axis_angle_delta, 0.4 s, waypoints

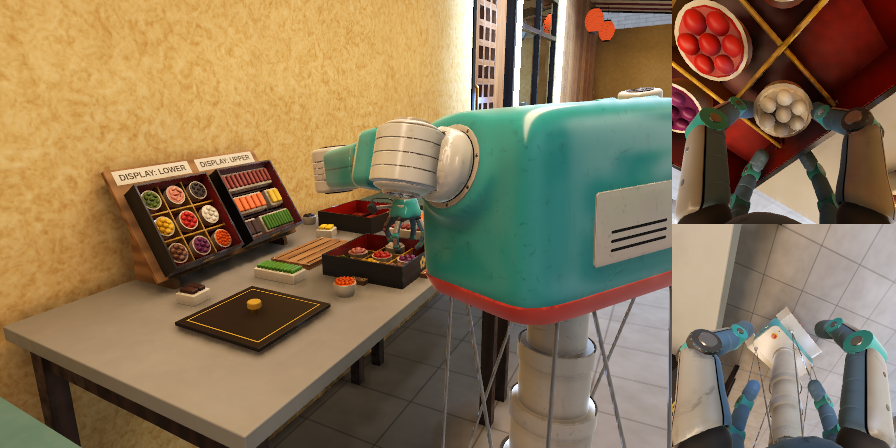R 356 -276 894, 0 -1 -100, -99 -10 0, 80, tips 0 -47 123, 47 0 123, 0 46 123, -46 0 123. L 490 -22 819, -1 -1 -100, 87 50 -1, 58, tips 0 40 123, 42 0 123, 0 -32 122, -32 0 122. Base. Camera -535 688 1188, 87 -43 -24, -45 -89 -4

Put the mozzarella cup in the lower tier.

right position: 0.0 0.0 0.0; rotation: -0.33 -0.05 -0.94 0.5; gripper: 7.9; thumb: 0.0 0.0 0.0; index: 0.0 0.0 0.0; middle: 0.0 -0.1 0.0; ring: 0.1 0.0 0.0
left position: 0.0 -0.1 -0.6; rotation: 0.41 -0.74 0.53 0.1; gripper: 6.2; thumb: 0.0 -0.2 -0.1; index: -0.3 0.0 0.0; middle: 0.0 -0.6 0.0; ring: -0.5 0.0 0.1
base: 0.0 0.0 0.1
